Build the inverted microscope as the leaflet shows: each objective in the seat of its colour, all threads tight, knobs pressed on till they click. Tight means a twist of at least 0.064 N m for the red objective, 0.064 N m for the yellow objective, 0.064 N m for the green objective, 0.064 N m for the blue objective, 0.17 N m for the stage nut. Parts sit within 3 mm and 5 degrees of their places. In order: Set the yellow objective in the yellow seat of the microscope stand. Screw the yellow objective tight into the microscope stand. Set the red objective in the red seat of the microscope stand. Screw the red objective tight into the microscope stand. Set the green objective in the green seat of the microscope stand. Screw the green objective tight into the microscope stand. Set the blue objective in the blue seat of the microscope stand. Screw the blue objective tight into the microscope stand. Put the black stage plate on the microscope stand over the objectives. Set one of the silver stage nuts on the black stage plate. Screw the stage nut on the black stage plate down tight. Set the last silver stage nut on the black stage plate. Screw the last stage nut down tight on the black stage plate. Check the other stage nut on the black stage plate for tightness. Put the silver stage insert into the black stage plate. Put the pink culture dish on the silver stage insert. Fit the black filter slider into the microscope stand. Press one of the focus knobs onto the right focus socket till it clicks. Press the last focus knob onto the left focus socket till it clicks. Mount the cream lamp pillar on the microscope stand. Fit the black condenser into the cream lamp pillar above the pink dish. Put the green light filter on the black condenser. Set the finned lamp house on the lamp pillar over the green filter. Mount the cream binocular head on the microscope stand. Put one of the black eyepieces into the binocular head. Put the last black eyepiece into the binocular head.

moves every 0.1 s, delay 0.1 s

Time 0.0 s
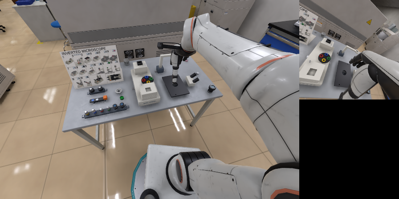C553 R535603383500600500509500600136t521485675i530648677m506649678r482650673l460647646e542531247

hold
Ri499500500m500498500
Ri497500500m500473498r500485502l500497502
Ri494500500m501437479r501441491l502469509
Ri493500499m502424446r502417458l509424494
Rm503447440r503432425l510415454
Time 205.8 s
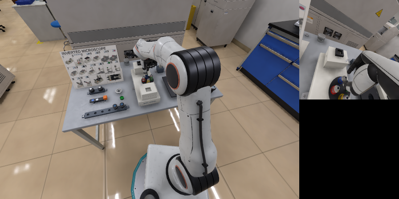C553 R495640433500600501528499596016t521540676i521593678m509562605r486557594l469556584e525543308

R501483499
R501491499
hold
hold
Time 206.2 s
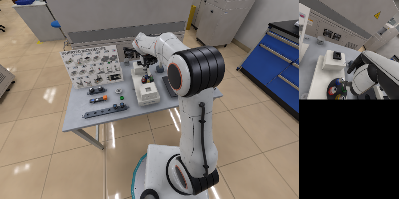C553 R495636433500600500528500596016t521540676i521593678m509561605r486557594l469556584e525543307

Rm499500500
Rt500494502i501508502m499500506
Rt500478504i500526503m498503527
Rt501464502i508539501m497531558
Rt501455497i511538498m499577562
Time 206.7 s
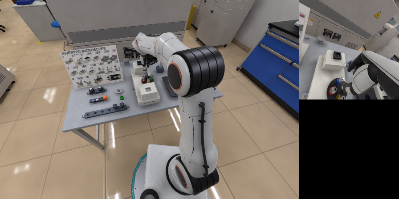C553 R495636433500600500528500596054t521518680i524620682m507567640r486557594l469556584e525543307

Rt501466496i507525497m501572539
Rt500481496i505515497m502550511
Ri503507498m502521500
Rt500499500i502504499
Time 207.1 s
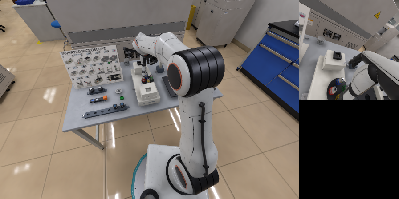C553 R495636433500600500528500596136t521485675i533646678m508642679r486557594l469556584e525543307

Rm501504499
R502498499t500503501i499497501m501498500
R506493499t500509502i500493501m500492500
R514489498500502500500t500512501i500488500m500488500
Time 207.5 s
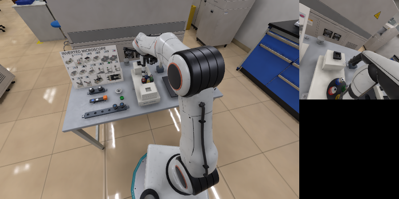C553 R496635433500600500528500596135t522488676i534643679m509645678r486557594l469556584e526542306

R529491495501506500500t500511500m500489499
R544498493502511500500t500510500i500496498m500488500
R555506492502519499500t499511500i500495499m500488500
R561513491503526498500t500512500i500489500m500488500
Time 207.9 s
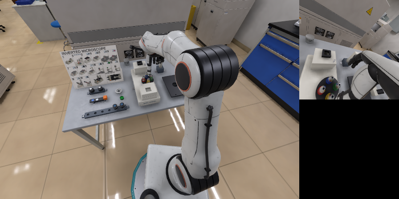C553 R513635431500600503544497590106t521503677i534633678m509629678r486557594l469556584e530540303

R563519492503531497500t500511500i500488500m500488500
R562521492503532496500t500510500i500488500m500488500
R560524492502532495500t500510500i500488500m500489500
R560526492502532494500t500509500i500489500m500495500
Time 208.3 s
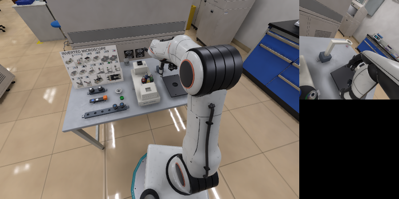C553 R536642428505600506576492565080t521515677i534618678m509615678r486557594l469556584e532541305

R558530493501530494500t500502500i500495500m500497500
R553531494501525495500t500502500i500497500
R543530495501517496500m500498500l501500500
R531526497500509497500t500507499i500496499m500496499r500501498l501500498
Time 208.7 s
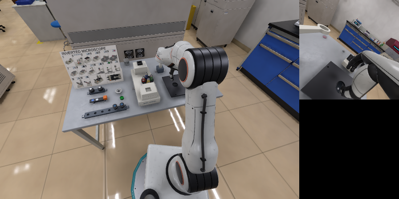C553 R560655425512599505595487530068t521521677i534610678m509611678r486557594l469556584e534547316

R517519498t500501500i500499500m500499500r500501500l501500500
R508512499500501499500i500501500m500501500r500500501l500500501
R502507499t500498500
R500504499
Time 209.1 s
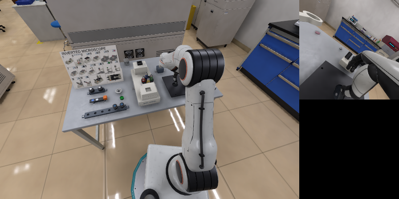C553 R567662425514599504596485525065t521523677i534610678m509610678r486557594l470556584e536551321

R500501499500500499500
hold
hold
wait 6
R500500500
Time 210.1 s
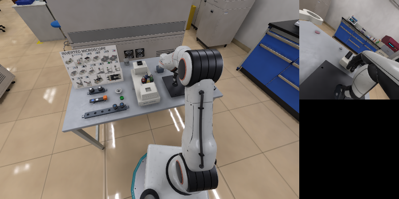C553 R567663425515599504596484525065t521523676i534610678m509610678r486557594l470556585e535552321

hold
hold
hold
R501508499
R502517500
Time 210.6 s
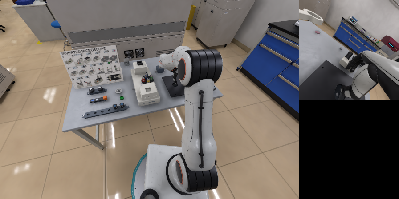C553 R567663425515599504596484525065t521523676i534610678m509610678r486557594l470556585e535552322

R503521500
R503516500
R502510499500501501500
Rm500501501
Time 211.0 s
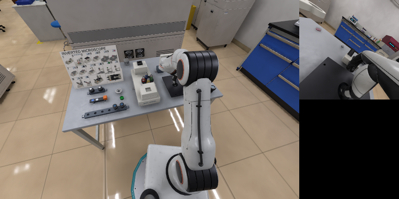C553 R567671425515599504596484525065t521523676i534610678m509609677r486557594l470556585e535555325

R501500499
Rt500503500i500498500m500498500
Rt500505500i500495500m500495500
Rm500495500
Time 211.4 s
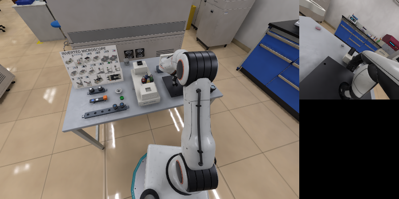C553 R567672425514599504596485524061t521525676i534608678m509607678r486557594l470556585e536555325

Rt500504500i500496500m500495500
Rt500504500i500496500m500495500
Ri500496500m500499500
Rt500503500i500500501
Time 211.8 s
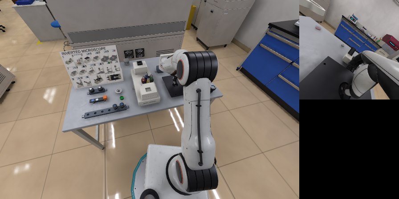C553 R568672425514599504596485524053t521529677i534603678m509604678r486557594l470556585e536555325

Rt500505500i500498500m500496499r500500499
Rt501518497i499491498m500489497r500500496l501500497
Rt502530492i498484496m499483494l501501496
Rt503532491i498483496m499482494r500500496
Rt503533491i498482496m499481494r500500496l501501496
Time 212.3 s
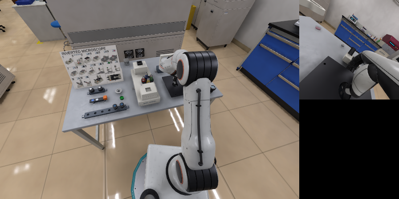C553 R567672425514599504596485524048t521532676i533602678m509602678r486557590l470557581e535555325

Rr500500496
Rr500501496l500501497
Rr500501496l500501497
R500498499
